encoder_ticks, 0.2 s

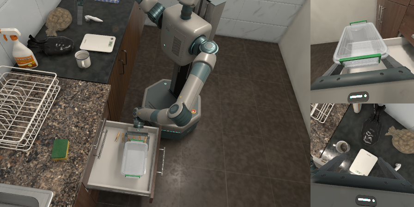R joints 149 51 -124 98 -65 94 -122, 562 -383 656, 20 -7 -98, -34 -94 0, 128. L joints 80 30 -129 100 27 -96 -37, 666 355 153, 57 65 -50, 75 -67 0, 117. Torso joints 534. Camera 978 792 1424, -41 -43 -80, -78 62 7
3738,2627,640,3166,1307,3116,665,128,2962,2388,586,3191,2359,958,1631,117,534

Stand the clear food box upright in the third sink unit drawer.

3738,2627,640,3165,1307,3117,665,128,2884,2384,602,3124,2302,987,1634,107,534
